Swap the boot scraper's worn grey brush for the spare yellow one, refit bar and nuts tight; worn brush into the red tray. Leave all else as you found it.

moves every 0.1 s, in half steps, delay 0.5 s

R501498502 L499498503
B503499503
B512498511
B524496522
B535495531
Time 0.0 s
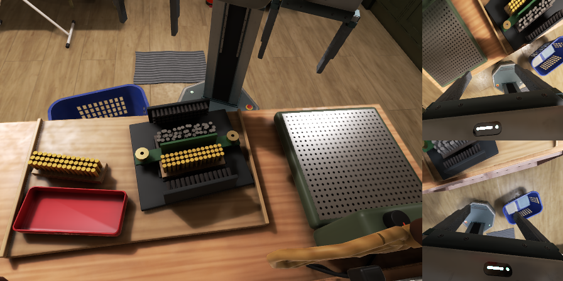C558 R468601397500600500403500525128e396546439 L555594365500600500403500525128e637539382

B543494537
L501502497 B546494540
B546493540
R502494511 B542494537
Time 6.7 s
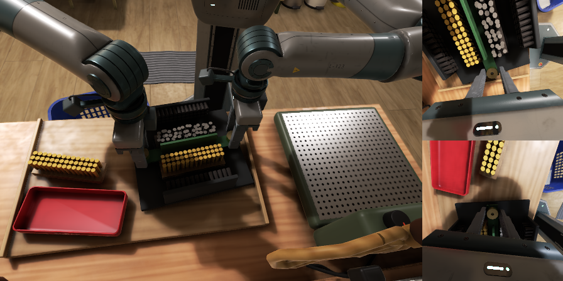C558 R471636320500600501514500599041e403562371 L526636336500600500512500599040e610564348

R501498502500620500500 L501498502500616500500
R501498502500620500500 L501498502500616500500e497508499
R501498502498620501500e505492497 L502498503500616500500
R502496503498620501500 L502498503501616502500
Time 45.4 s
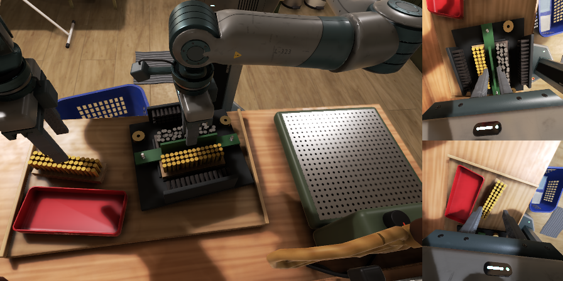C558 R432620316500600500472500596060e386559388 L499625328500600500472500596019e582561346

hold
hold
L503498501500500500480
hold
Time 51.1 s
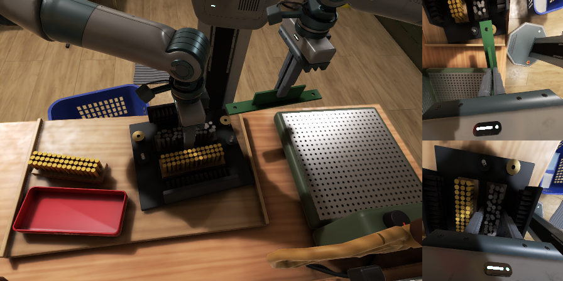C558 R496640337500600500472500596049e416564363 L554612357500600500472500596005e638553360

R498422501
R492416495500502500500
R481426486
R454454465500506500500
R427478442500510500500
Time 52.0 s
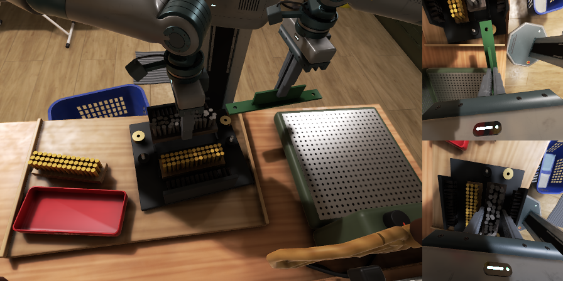C558 R493623334500600500473500596049e414554365 L554612357500600500472500596005e638553360

R400498417498514501500
R400498417498514501500
R400500417497514502500
R400498417497514502500
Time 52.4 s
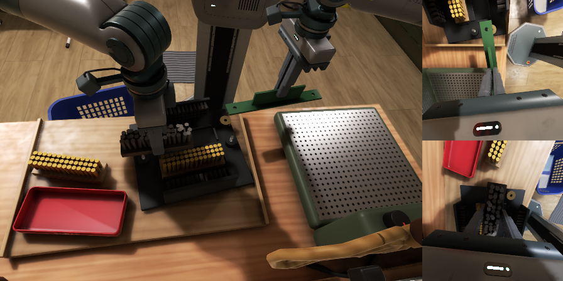C558 R474623318501600501482499598049e407556369 L554612357500600500472500596005e638553360

R401500419498514501500
R407506424498512501500
R428526439498510501500
R450544458497508502500
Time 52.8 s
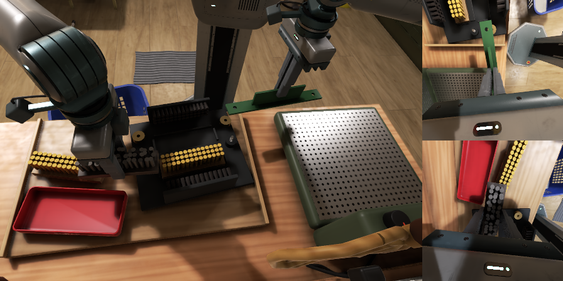C558 R458623304501600501490499599049e404558371 L554612357500600500472500596005e638553360

R474546478
R490534492
R499518498
hold
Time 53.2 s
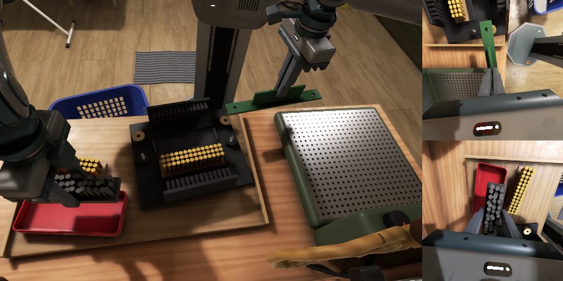C558 R441625290501600501498499600049e407561369 L554612357500600500472500596005e638553360

R502502503
hold
hold
hold
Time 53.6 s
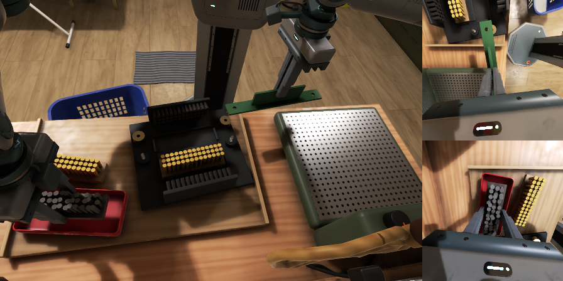C558 R438632287500600500500500600049e407564368 L553612357500600500472500596005e638553360

hold
hold
R504496502
R504494502
hold
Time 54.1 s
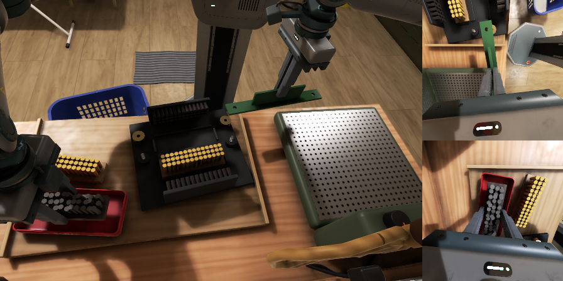C558 R438633287500600500500500600049e407565368 L554612357500600500472500596005e638553360

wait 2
R502510503
R500524504501500502500
R500538504
R501540502
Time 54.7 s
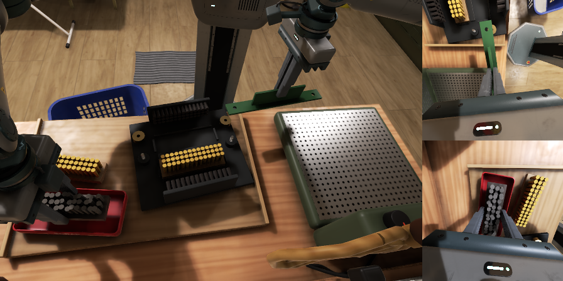C558 R438633287500600500500500600049e407565368 L554612357500600500472500596005e638553360

R501534502
R500524504500500500510
R500510504499500498507
hold
hold
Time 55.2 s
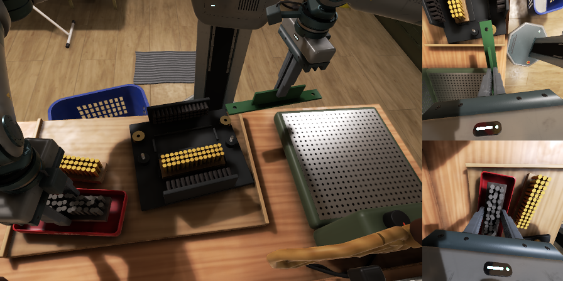C558 R438639287500600500500500600049e408568367 L554612357500600500472500596005e638553360

R501496502
R501484502
R501468502e510482494
R502440503
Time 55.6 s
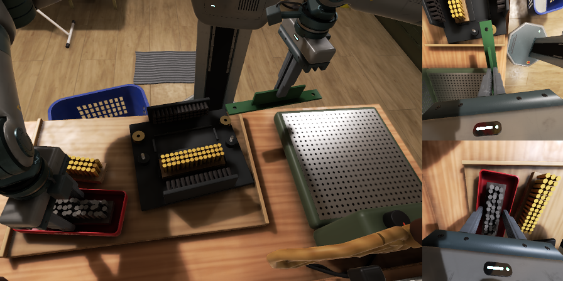C558 R438642287500600500500500600056e407569367 L554612357500600500472500596005e638553360

R500420504
R497420514
R491436527501502502508
R482462557501506502500
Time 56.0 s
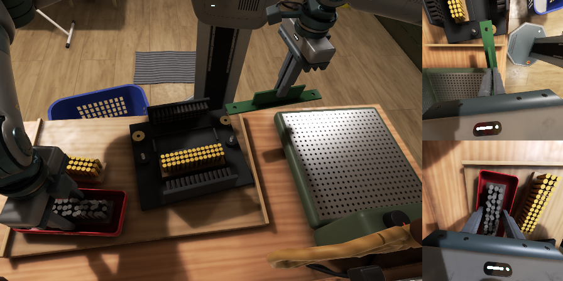C558 R438640287500600500500500600056e407568367 L554612357500600500472500596005e638553360

R473482581500510500500
R465494601500512500500
R463498602500510500500
R469508589500508500500
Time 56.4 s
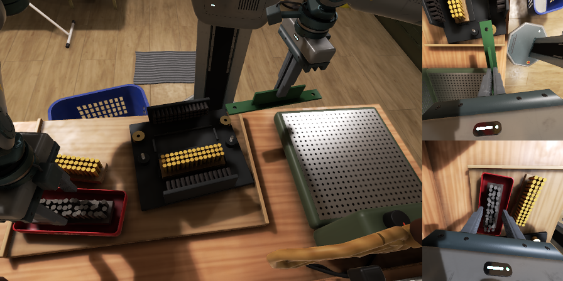C558 R438628288500600500500500600057e406561369 L554612357500600500472500596005e638553360

R476518567502506499500
R488524541e479508523
R496522519502502499500
R502514506
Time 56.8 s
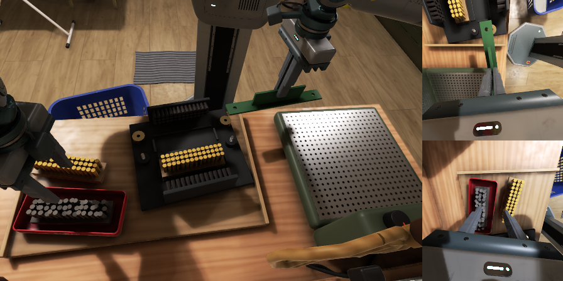C558 R432625304499600499506501600064e393561381 L553612357500600500472500596005e638553360

R502506503
hold
hold
hold
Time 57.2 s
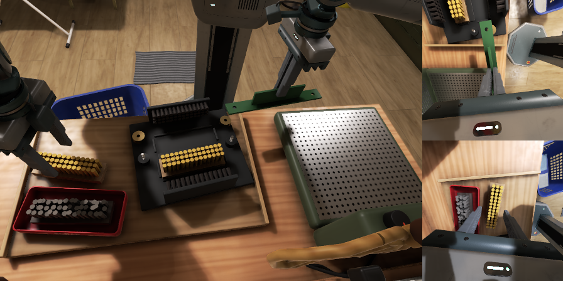C558 R428629313500600500509500600064e386562387 L553612357500600500472500596005e638554360

hold
R501512502
R501526502
R501546502
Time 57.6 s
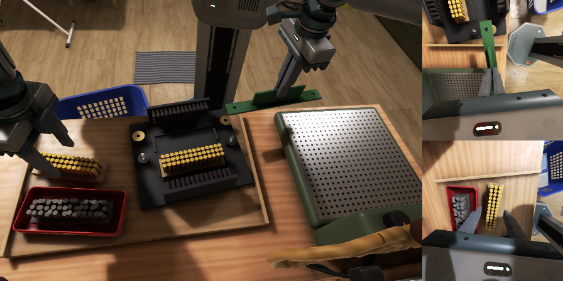C558 R428630313500600500509500600064e386562387 L553612357500600500472500596005e638553360

R501556502
R500550504
R502534503
R502516503
R502508503
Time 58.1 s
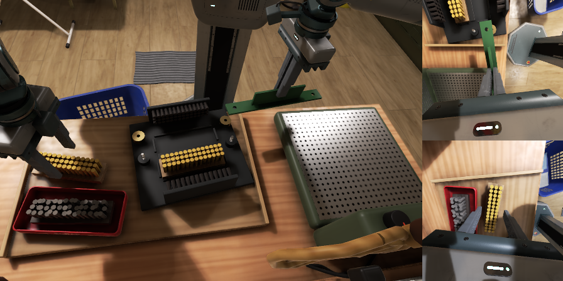C558 R428635313500600500509500600064e386564387 L553612357500600500472500596005e638553360

hold
hold
hold
R501496502500502500460
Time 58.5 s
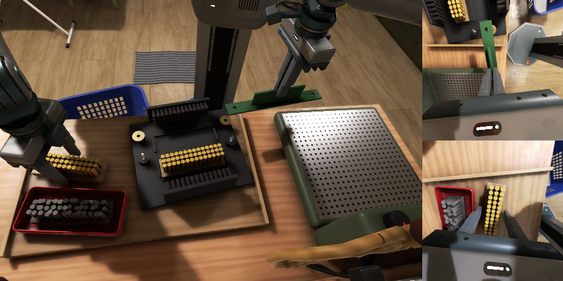C558 R428642313500600500509500600064e386568387 L553612357500600500472500596005e638553360

R501496502500502500460
R501496502500500500460
R501496502500500500490
R501488502500500500490
R504472502500500500490
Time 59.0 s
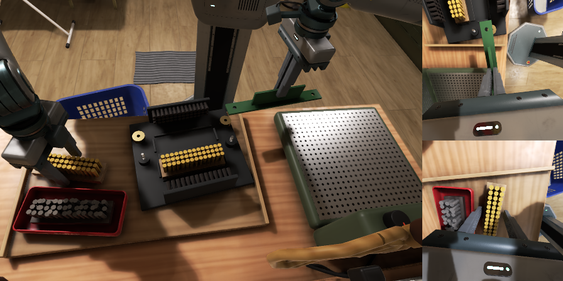C558 R428643313500600500509500600064e386568387 L553612357500600500472500596005e638553360

R504442502
R505408504
R520396509499496503500e512456492
R547408518501492502500e517454489
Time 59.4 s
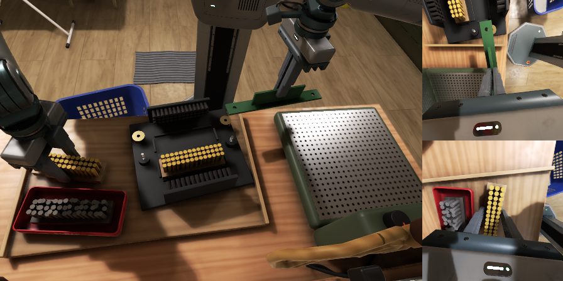C558 R428643313500600500510500600049e386568387 L553612357500600500472500596005e638553360

R579440530501488502500 L502496503
R605470538500484500500
R621488544500480500500
R626496545500480500500
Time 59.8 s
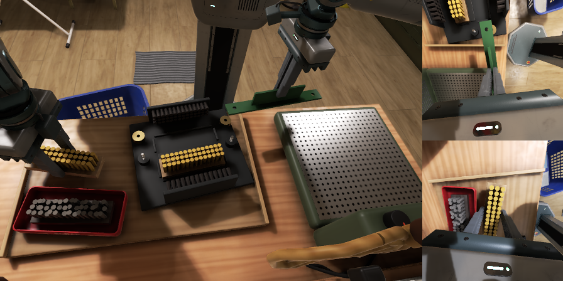C558 R429630313500600500509500600049e386563387 L553612357500600500472500596005e638553360

R628498549502480499500e546488457
R630498548502480499500
R627496547501478497500
R629496546501478497500
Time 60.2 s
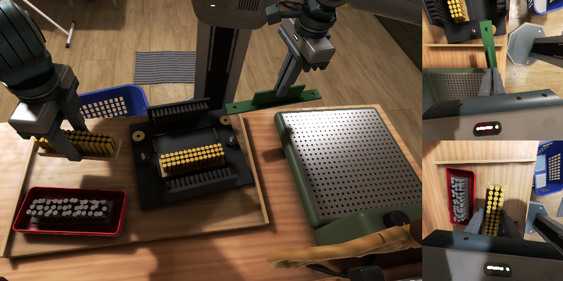C558 R448622320499600500498500600049e390558384 L553612357500600500472500596005e638553360

R624496546501480497500
R621498544500482500500e575488447
R603506539500484500500e568494454
R579518530500486500500e557500463
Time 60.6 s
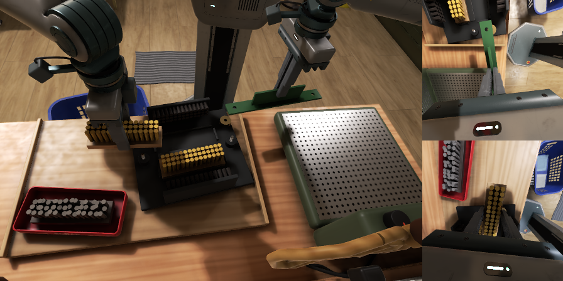C558 R468622327499600500487500599049e399556376 L554612357500600500472500596005e638553360

R549536521
R524556511
R506560506
R499548503
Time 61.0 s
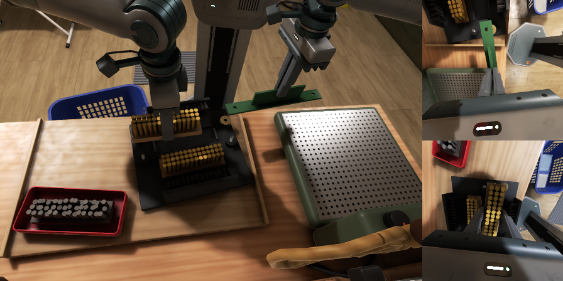C558 R489623334499600500475500597049e411554367 L554612357500600500472500596005e638553360

R499530503
R499514503
hold
hold
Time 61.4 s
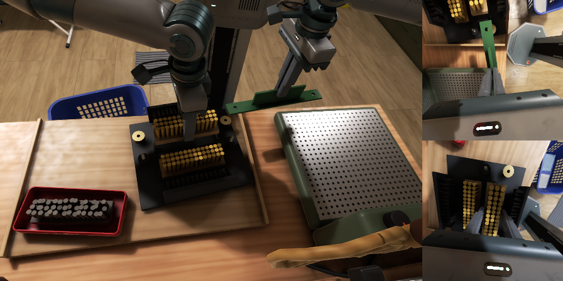C558 R496631337499600500472499596049e416558363 L554612357500600500472500596005e638553360

hold
hold
hold
R499498503
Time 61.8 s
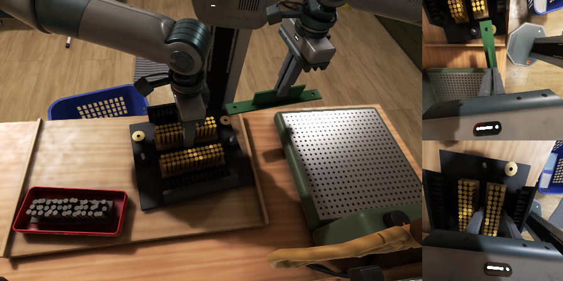C558 R496636337499600500472500596049e416560363 L554612357500600500472500596005e638553360

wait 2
R497502502505500504500
R497506502511500510500
R497508502512500511500
R501506502510500508500
R504502502505500504500
R504500500
hold
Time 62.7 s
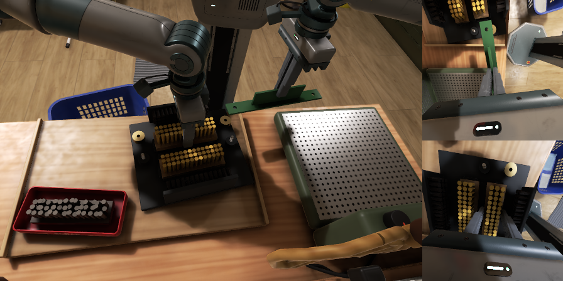C558 R495637337497600503472496596049e417561362 L554612358500600500472500596005e638553360

R503500501497500499500
R501502502492500495500
R502506503490500492500
R499506503489500490500
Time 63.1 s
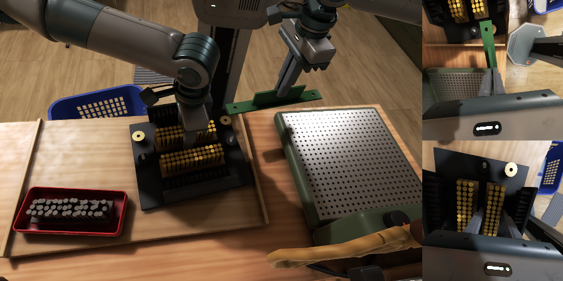C558 R496638336493599508472491596049e421561360 L554612357500600500472500596005e638553360

R498508504492500491500
R498506504
R498504504
hold
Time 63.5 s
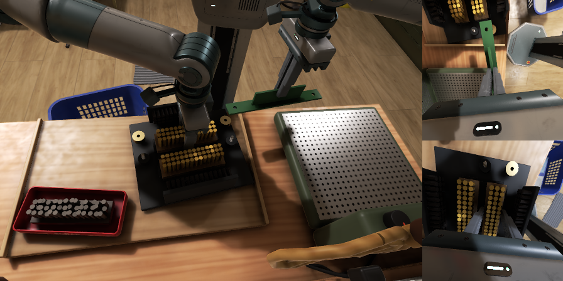C558 R496639336496600503472496596049e419562361 L554612358500600500472500596005e638553360

hold
R501498502500500500500
hold
hold
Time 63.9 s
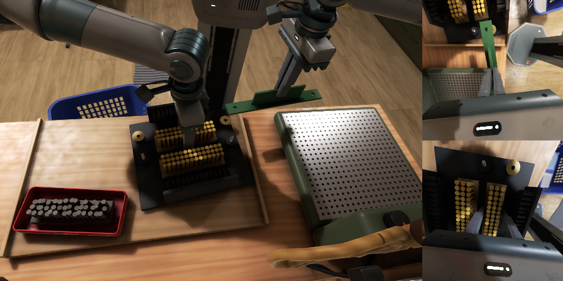C558 R496640337500600500472500596049e416563363 L554612357500600500472500596005e638553360

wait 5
R499498503500500500510
R499498503500500500509
hold
hold
R499496503
R499484503
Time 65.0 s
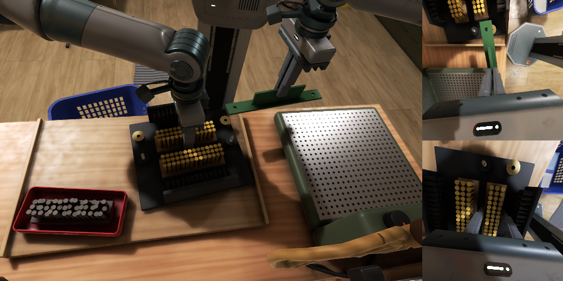C558 R496640336500600500472500596050e416563363 L554612357500600500472500596005e638553360

R499466503
R499438503
R497420502500498500500
R490426499500494500500
R476446499500488500485 L497496502
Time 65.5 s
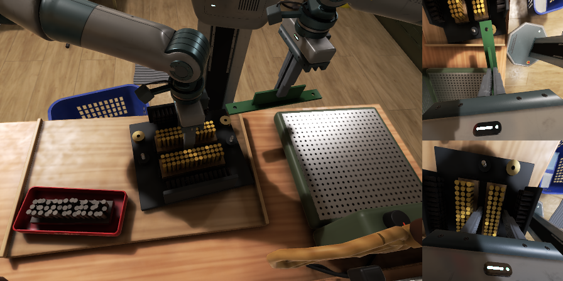C558 R496640337500600500472500596058e416563363 L554612357500600500472500596005e638553360

R454472494500478500500 L485496495
R431488489500468500500 L469494484
R415496485500460500500e443512537 L441494471
R409500484500458500500e440512540 L417494458
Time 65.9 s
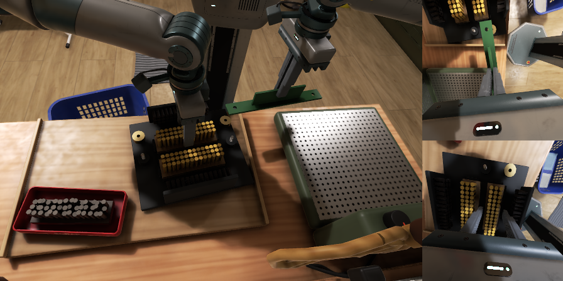C558 R495627336500600500471500596058e415557364 L554612357500600500472500596005e638553360

R407500484500456500500e443514541 L399494450
R408500485500456500500e446516542 L393494447
R409498484498456501500e450514541 L392494446
R410498486498456501500e455510541 L392494446
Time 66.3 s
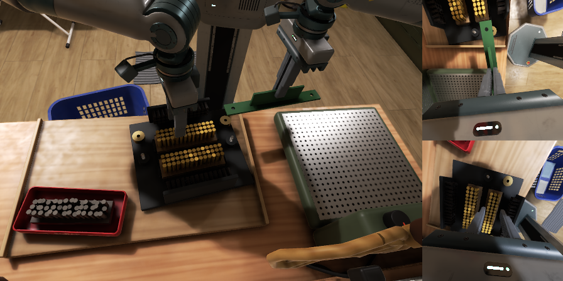C558 R485624334500600500454500589043e407557369 L549612355500600500472500596005e633553357

R409496484498456501500 L392492446
R409496484500456500500 L392492446
R411498483501454502500 L394492445
R412498485499456503500 L401496449
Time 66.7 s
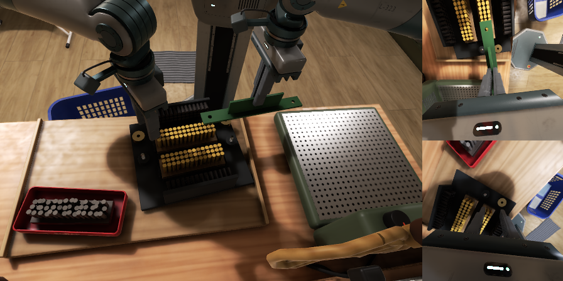C558 R470624331501600500435500576043e396559377 L533612346501600501472500596005e614552351

R415498485498456501500 L421510458
R418496486498460501500 L443524470
R430496487498464501500 L469540484e467526497
R446496489499470503500 L490548495e488530496
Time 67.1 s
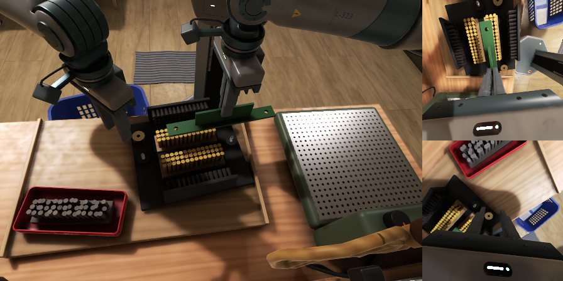C558 R451624328501600500415501552043e388561385 L511611335501600501472500596005e594553348

R462498493499480503500 L503542501e498522497
R477498498501488502500 L504530502
R488496500500494500500
L502504503
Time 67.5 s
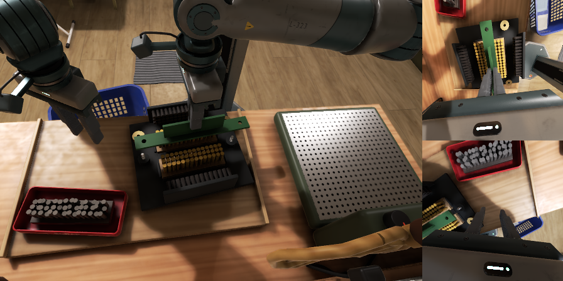C558 R436624325501600500404501529043e383563391 L498615328501600500472500596005e581556347

hold
hold
hold
hold
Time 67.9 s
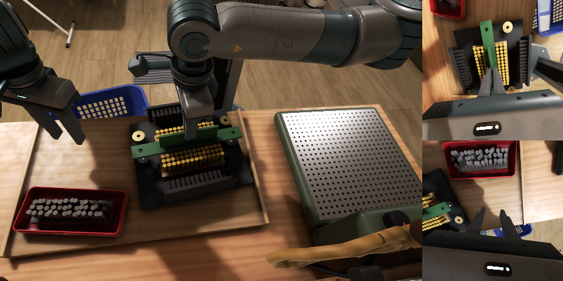C558 R431624323500600500402500519043e382564393 L498622328500600500472500596005e582559347

hold
R504498502
L504494502
hold
R504496502
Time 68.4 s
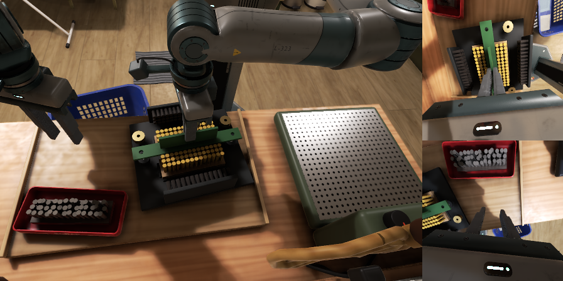C558 R431624323500600500402500519043e382564393 L498623328500600500472500596005e582559346

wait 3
L502498503
L502502503
L502504503
L504506502
L504506502
L502508503
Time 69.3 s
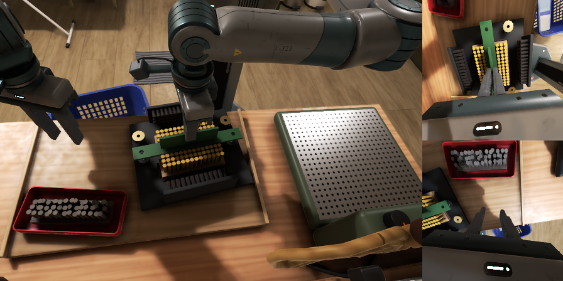C558 R431624323500600500402500519043e382564393 L499623328500600500472500596005e582559346

L502508503
L502508503
L502508503
L502506503
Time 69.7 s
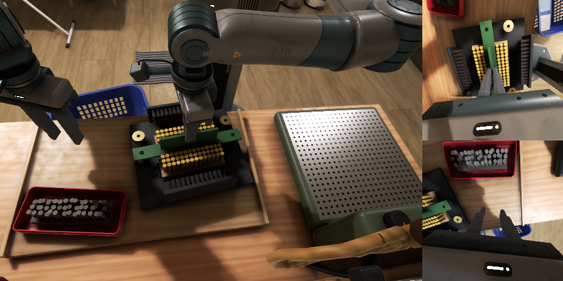C558 R431624323500600500402500519043e382564393 L499624328500600500472500596005e582560346

L504506502
L503506501
L503508501
L501506502
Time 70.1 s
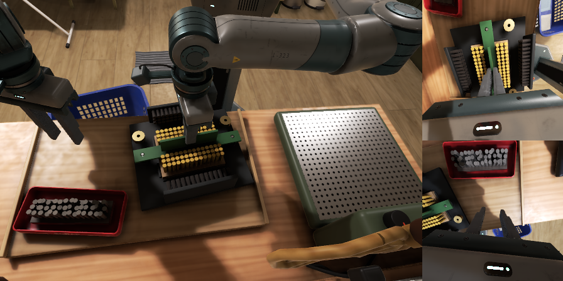C558 R431624323500600500402500519043e382564393 L499626328500600500472500596005e582561346

L502504503
hold
hold
R505498504 L502498503500500500515
